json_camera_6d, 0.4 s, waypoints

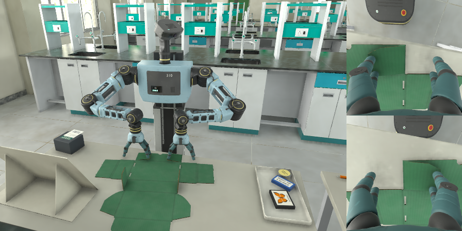R -197 206 1399, -1 92 40, 99 5 -9, 112, tips 19 -66 131, 19 66 131, -19 64 131, -19 -66 131. L 43 214 1377, 2 92 39, 100 2 -10, 112, tips 19 66 131, 19 -66 131, -19 -66 131, -19 66 131. Base. Camera 771, -1 -92 -40
{"right": {"position": [-0.197, 0.206, 1.399], "rotation": [0.104, -0.393, 0.913, 0.995, 0.046, -0.094], "gripper": 0.112, "thumb": [0.019, -0.066, 0.131], "index": [0.019, 0.066, 0.131], "middle": [-0.019, 0.064, 0.131], "ring": [-0.019, -0.066, 0.131]}, "left": {"position": [0.043, 0.214, 1.377], "rotation": [0.097, -0.392, 0.915, 0.995, 0.021, -0.096], "gripper": 0.112, "thumb": [0.019, 0.066, 0.131], "index": [0.019, -0.066, 0.131], "middle": [-0.019, -0.066, 0.131], "ring": [-0.019, 0.066, 0.131]}, "base": [0.000, 0.000, 0.000]}

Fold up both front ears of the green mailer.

{"right": {"position": [-0.222, 0.171, 1.385], "rotation": [0.104, -0.399, 0.911, 0.993, -0.002, -0.115], "gripper": 0.112, "thumb": [0.019, -0.066, 0.131], "index": [0.019, 0.065, 0.132], "middle": [-0.019, 0.063, 0.132], "ring": [-0.019, -0.066, 0.131]}, "left": {"position": [0.068, 0.179, 1.358], "rotation": [0.108, -0.397, 0.912, 0.994, 0.072, -0.086], "gripper": 0.112, "thumb": [0.019, 0.066, 0.131], "index": [0.019, -0.065, 0.132], "middle": [-0.019, -0.065, 0.132], "ring": [-0.019, 0.066, 0.131]}, "base": [0.000, 0.000, 0.000]}
